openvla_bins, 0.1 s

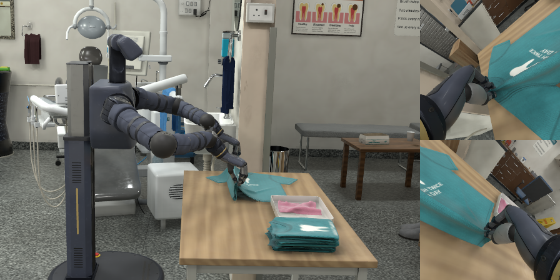R 117 172 2227, 9 97 21, 100 -10 1, 0, tips 15 40 125, 21 51 126, 3 49 124, -12 47 122, -28 49 109. L 109 95 2588, 9 97 21, -100 9 -1, 0, tips 16 -37 125, 22 -52 126, 3 -52 126, -13 -47 122, -28 -49 109. Base. Camera 705, 3 -98 -21

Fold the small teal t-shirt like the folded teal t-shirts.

132 120 126 128 129 123 1 128 128 128 128 128 128 128 128 128 128 128 128 128 128 128 132 120 127 128 129 123 0 128 128 128 128 128 128 128 128 128 128 128 128 128 128 128 128 128 128
